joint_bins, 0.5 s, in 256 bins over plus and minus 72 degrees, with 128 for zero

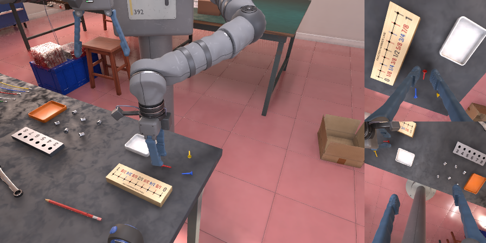R joints 95 40 -74 124 -123 130 -142, 393 -137 287, 0 0 -100, 0 -100 0, 124. L joints 81 11 -97 71 112 -97 167, 584 15 41, 1 4 -100, -97 26 0, 24. Camera 1103 52 562, -79 5 -61, 6 100 0

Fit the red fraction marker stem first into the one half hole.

128 128 128 128 128 128 128 255 124 129 128 126 124 133 125 49
